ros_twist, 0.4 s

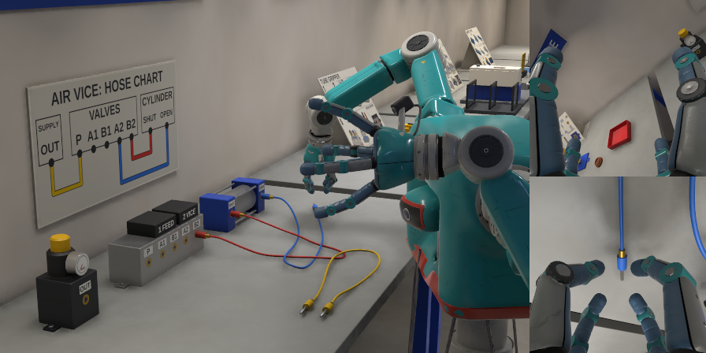R 279 -614 76, 0 -24 -97, 71 -69 17, 40, tips 0 -27 123, 27 0 123, 0 27 123, -27 0 123. L 356 419 385, 97 -25 -7, -25 -97 -4, 126, tips 0 73 123, 73 0 123, 0 -73 123, -73 0 123. Base. Camera 434 1466 623, -1 -97 -24, -100 1 0

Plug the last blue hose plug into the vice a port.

right_twist: {linear: {x: 0.009, y: -0.012, z: -0.044}, angular: {x: -0.01, y: 0.00, z: 0.02}}
right_gripper: {position: 0.040}
right_thumb: {thumb_x: 0.000, thumb_y: 0.000, thumb_z: 0.000}
right_index: {index_x: 0.000, index_y: 0.000, index_z: 0.000}
right_middle: {middle_x: 0.000, middle_y: 0.000, middle_z: 0.000}
right_ring: {ring_x: 0.000, ring_y: 0.000, ring_z: 0.000}
left_twist: {linear: {x: 0.000, y: 0.000, z: 0.000}, angular: {x: 0.00, y: 0.00, z: 0.00}}
left_gripper: {position: 0.126}
left_thumb: {thumb_x: 0.000, thumb_y: 0.000, thumb_z: 0.000}
left_index: {index_x: 0.000, index_y: 0.000, index_z: 0.000}
left_middle: {middle_x: 0.000, middle_y: 0.000, middle_z: 0.000}
left_ring: {ring_x: 0.000, ring_y: 0.000, ring_z: 0.000}
cmd_vel: {linear: {x: 0.000, y: 0.000}, angular: {z: 0.000}}
